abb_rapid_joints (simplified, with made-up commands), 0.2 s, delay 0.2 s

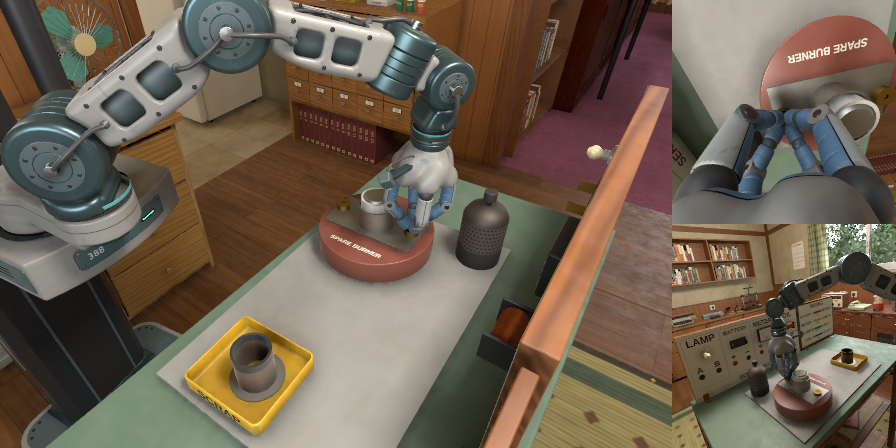R joints 4 -40 52 65 -8 66 -72, 601 300 101, -7 2 -100, -43 90 5, 6, tips 0 -12 157, 13 0 158, 0 13 158, -11 0 157. Torso joints 591. Camera 767 -296 584, -37 69 -63, 89 46 -3
MoveAbsJ [3.7,-40.2,51.9,64.5,-8.2,66.1,-71.9], v10, fine, tool0;
g_MoveTo 6.0;
Set_thumb [0.0,-11.8,156.7];
Set_index [12.8,0.0,157.7];
Set_middle [0.0,13.2,157.9];
Set_ring [-11.1,0.0,156.6];
Set_torso [591.0];

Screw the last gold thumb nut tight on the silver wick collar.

MoveAbsJ [-1.5,-33.6,50.9,68.5,-7.7,63.9,-17.8], v150, fine, tool0;
g_MoveTo 7.6;
Set_thumb [0.0,-13.7,158.6];
Set_index [12.7,0.0,158.2];
Set_middle [0.0,12.8,157.5];
Set_ring [-13.6,0.0,157.7];
